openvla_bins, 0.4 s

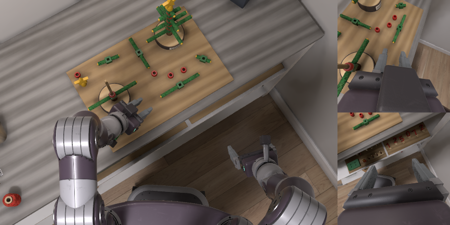R 240 104 1201, -17 -38 91, 96 -28 7, 94. L -83 -19 1279, 51 -36 78, 72 68 -16, 35. Base. Camera 2163, 1 -22 -97

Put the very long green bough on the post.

128 128 128 128 128 128 255 183 95 159 125 133 165 94 128 128 128
